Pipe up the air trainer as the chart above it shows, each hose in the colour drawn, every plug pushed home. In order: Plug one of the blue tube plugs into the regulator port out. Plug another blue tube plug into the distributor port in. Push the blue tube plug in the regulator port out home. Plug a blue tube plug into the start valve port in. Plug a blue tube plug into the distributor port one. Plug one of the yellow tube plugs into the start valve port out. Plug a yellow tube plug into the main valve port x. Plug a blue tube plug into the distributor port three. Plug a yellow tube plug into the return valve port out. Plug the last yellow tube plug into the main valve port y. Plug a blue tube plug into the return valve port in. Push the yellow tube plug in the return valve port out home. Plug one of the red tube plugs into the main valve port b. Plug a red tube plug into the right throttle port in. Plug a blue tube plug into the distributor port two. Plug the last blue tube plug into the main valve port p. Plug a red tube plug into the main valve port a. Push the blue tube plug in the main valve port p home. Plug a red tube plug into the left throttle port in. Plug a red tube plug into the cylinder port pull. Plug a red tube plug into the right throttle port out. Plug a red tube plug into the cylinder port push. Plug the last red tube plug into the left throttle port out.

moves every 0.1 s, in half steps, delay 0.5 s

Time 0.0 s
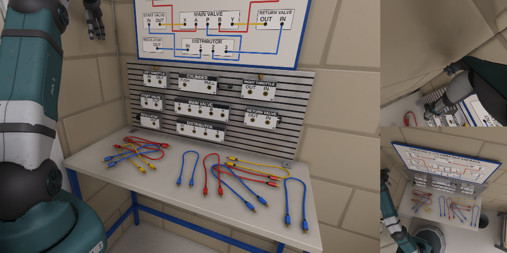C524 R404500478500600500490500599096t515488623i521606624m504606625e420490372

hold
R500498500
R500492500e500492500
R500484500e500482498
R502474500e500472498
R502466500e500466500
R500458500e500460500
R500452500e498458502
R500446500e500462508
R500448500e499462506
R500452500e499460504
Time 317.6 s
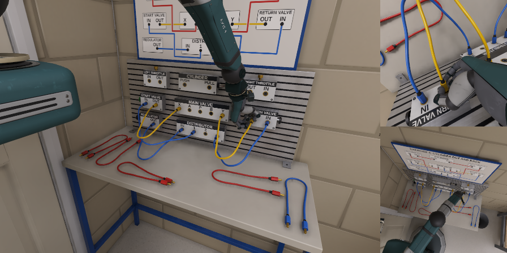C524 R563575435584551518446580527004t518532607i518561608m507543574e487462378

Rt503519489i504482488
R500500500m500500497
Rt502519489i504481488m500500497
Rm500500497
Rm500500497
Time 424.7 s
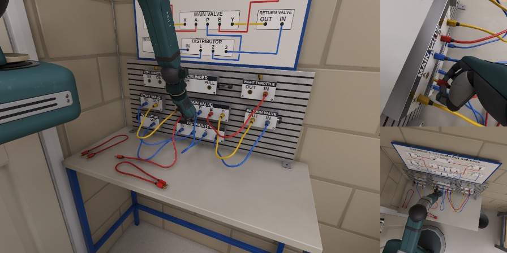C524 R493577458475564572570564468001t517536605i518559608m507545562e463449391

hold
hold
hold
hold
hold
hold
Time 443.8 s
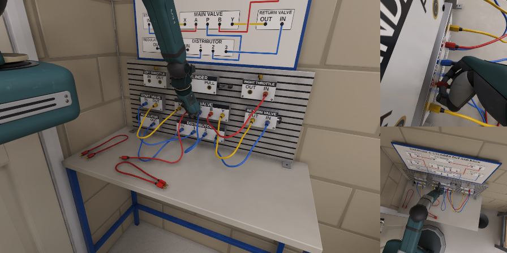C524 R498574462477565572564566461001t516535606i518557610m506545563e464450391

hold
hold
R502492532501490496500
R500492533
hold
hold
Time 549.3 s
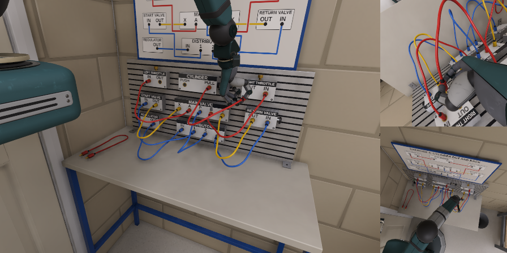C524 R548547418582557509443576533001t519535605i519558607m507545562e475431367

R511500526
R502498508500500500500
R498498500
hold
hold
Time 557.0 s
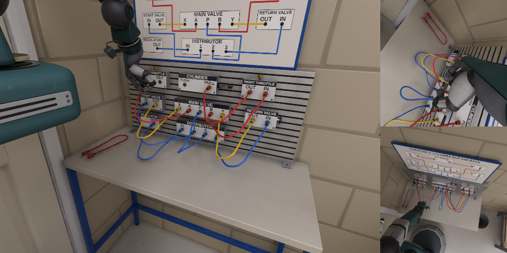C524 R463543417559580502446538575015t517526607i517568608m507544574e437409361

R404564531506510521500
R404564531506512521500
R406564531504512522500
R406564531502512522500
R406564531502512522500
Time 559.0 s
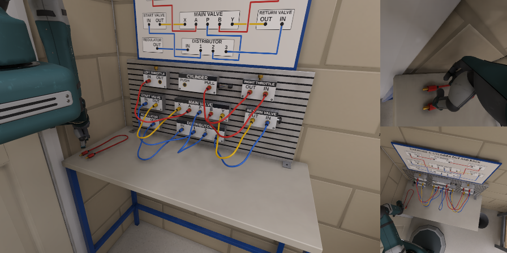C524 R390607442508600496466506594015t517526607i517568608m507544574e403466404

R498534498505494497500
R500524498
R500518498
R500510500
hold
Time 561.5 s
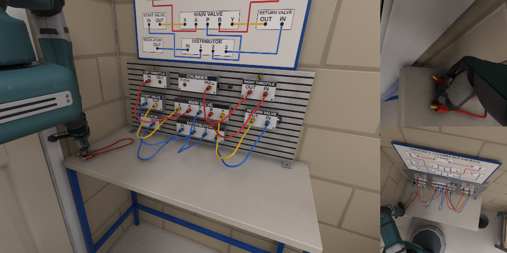C524 R390617442508600502463501593000t519536605i518559608m507544566e402477405

R504504497498532523500
R502504498499532525500
R502504498501530524500
R502504498503530526500
R501504496503530526500
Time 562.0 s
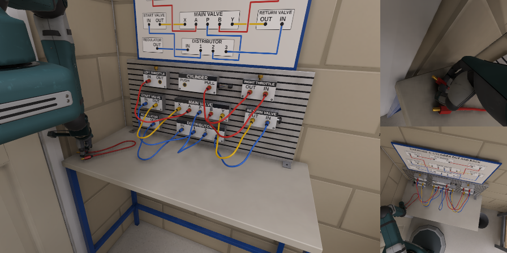C524 R389617442489599500489499599001t519536605i518559607m507545563e404478406

R501504496504528528500
R502506498505528527500
R502506498508526529500
R502506498510524529500
R501500496511522526500
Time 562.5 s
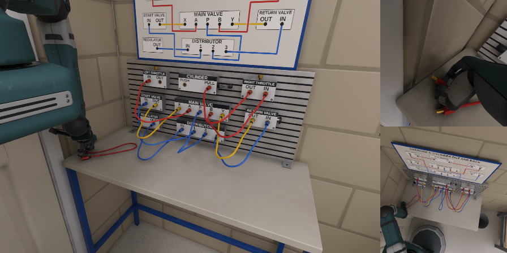C524 R388617442466594507519499598001t519536605i518559607m507545563e405481406

R501490496508516519500
R511480494501514514500
R534474485492520512500
R553468479484526513500t500513492i503484489
R561454488480530514500t499509495i502488492m500501499
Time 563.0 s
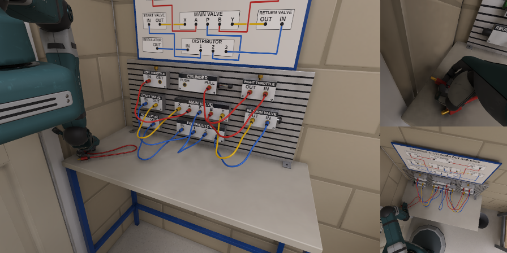C524 R388617442448582523540500592001t519536606i518559607m507545563e405487407

R556438505480530514500t499506496i502490494
R547420523482528514500t500509495i503488493m500500499
R542408538482528514500t500512493i503486491
R541404543482528514500t501515492i501485490m500499500
R541404543482526512500t502517490i497486490m500500501
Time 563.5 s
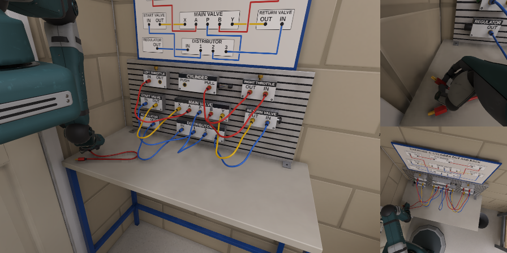C524 R397609439443578527556513582001t519535606i519558607m507545563e411479408

R541404541482526512500t504518490i501484489
R546406536484528511500
R554408524484528511500
R563412510485530509500
R574418493487530509500
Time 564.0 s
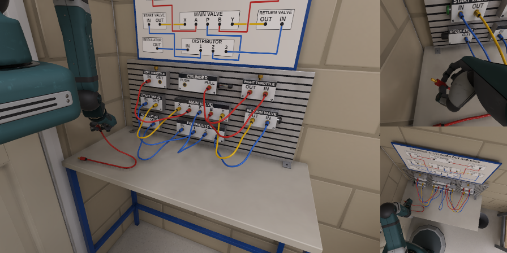C524 R408586448441575530572532562001t517535606i519557607m507545562e420452402

R580424480491530508500
R582430471491528506500
R584434469491528506500
R585436467491530506500
R587434466493530505500
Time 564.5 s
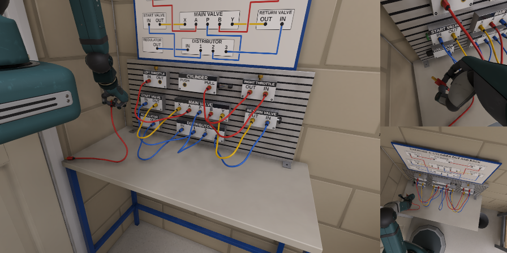C524 R423562452442573536581546536001t518535606i519557607m507546563e428430389

R587434466493530505500
R588442470493532507500
R592462482491534508500
R595490497490534510500
R593524516490534510500
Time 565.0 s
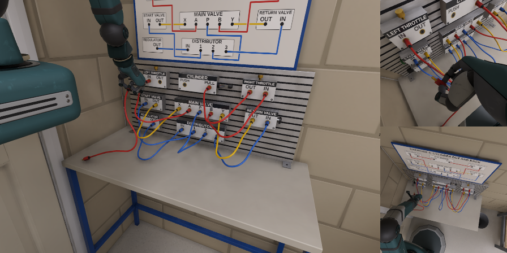C524 R444545445449573546584553510001t518535606i519557607m507546563e436415373

R589550529490532510500
R589562535490530510500
R579554539491526508500
R560534543495516505500
R542514547
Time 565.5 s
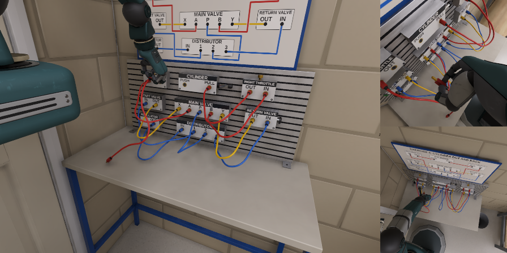C524 R467538442458573554578559481001t518535606i519557607m507546563e444413367

R530504549500502500500
R523500542
R513500524
hold
hold
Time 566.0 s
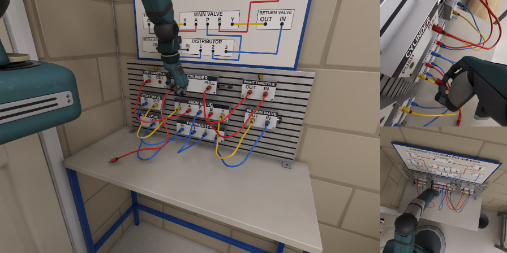C524 R484549453463574557569563463001t518535606i519557607m507546563e454427380

hold
hold
hold
hold
hold
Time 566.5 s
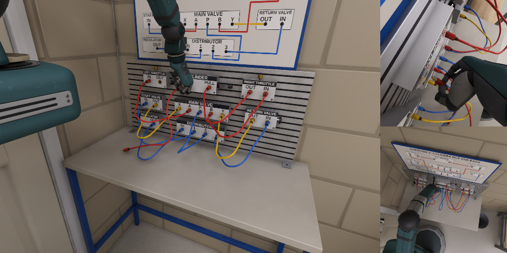C524 R487549459463574557569563463001t518535606i519557607m507546563e456430382

hold
hold
hold
hold
R504500507500496498500
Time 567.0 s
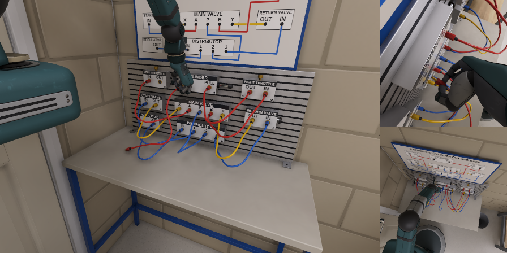C524 R487549459463574557569563463001t518535606i519557607m507546563e456430382

R509500513500492498500
R509500513498492498500
R506500509
R504500507500500500500
R504500507
R504500507
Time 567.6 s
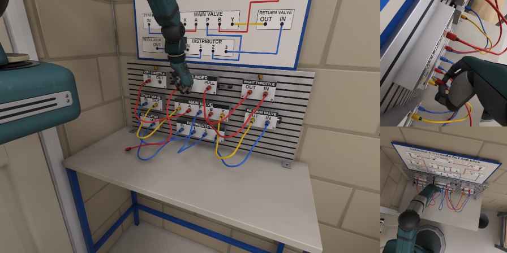C524 R488549460463574556570562465001t518535606i519557607m507546563e456431383

R504498507
R503498505
hold
hold
R505494503
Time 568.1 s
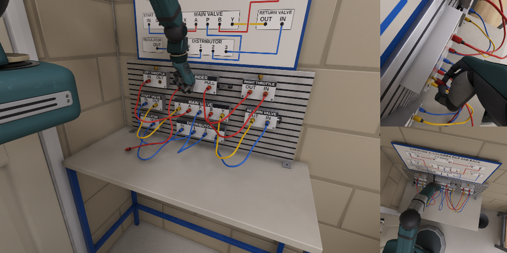C524 R489549462462574555571562466001t518535606i519557607m507546563e457433384

R509490504
R509488504500502500500
R509486504
R509488506
R510492510502502500500
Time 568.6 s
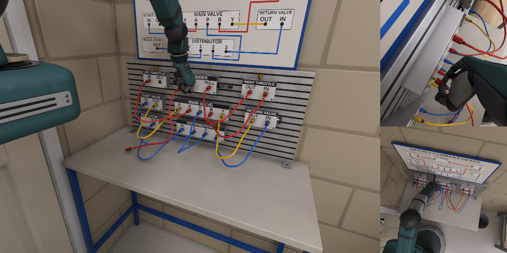C524 R489549463462574555571562466001t518535606i519557607m507546563e457433384

R511494512504504499500
R509494515
R510494518504502499500t505517489
R512494520
R513494524
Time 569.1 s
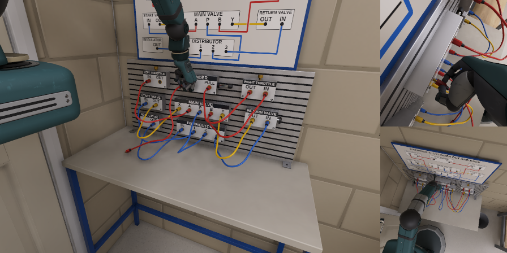C524 R491547463462575555570562465001t517535606i519558607m507546563e457433384

R513496524t505518488
R510496520
hold
hold
hold
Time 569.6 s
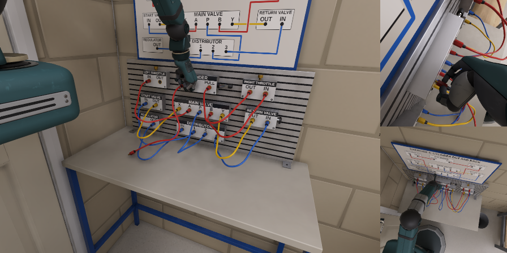C524 R492547465463574557570562465001t515535606i519558607m507546563e457434384

R504498509
R503500504
R500500498
R497502495
R497502495
hold
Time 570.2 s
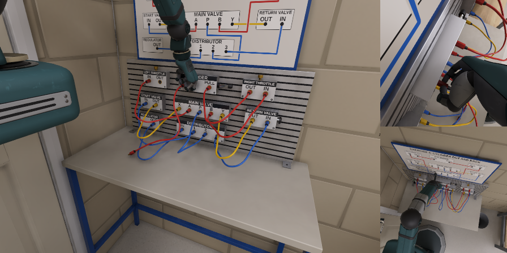C524 R492547466463574557570562465001t514535606i519558608m507546563e457434384

R499500496
hold
R500500500
hold
hold
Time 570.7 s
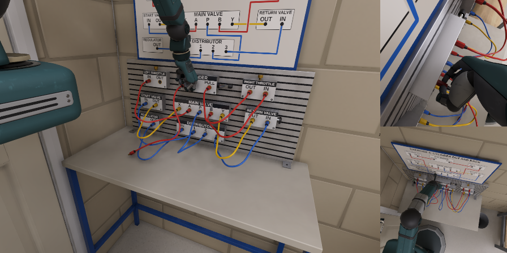C524 R492547465463573557570562465001t516535606i519558607m507546563e457433384

R500500498
Rt504516491i503485490
Rt501507496i501493496
R499500494t500499500i500501500
R502492487500502500500t500497500i500503500
R506484480500504500500t500499500i500501500
R506476466500504500500t500498500i500502500
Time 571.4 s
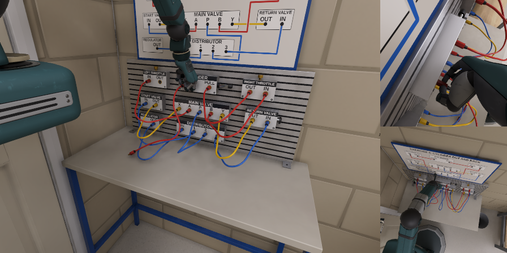C524 R492547465463574557570562465001t516535606i519558607m507546563e457433384

R496480450500504500500t501496500i500504500m500499504
R488482441500504500500t501494500i499506500m500499506
R486484440500504500500i499505500
R489488457i499503500m500500506
Rm500500505
